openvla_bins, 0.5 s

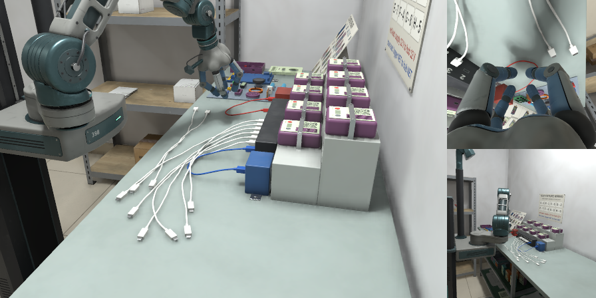R 3 -190 1247, 28 72 63, -1 -66 75, 33, tips 0 -25 158, 24 0 158, 0 28 158, -31 0 158. Base. Camera 1276, -1 -90 -44

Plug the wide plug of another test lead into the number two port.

103 121 155 131 64 94 47 128 128 128 128 128 128 128 125 128 129 128 128 128 128 128
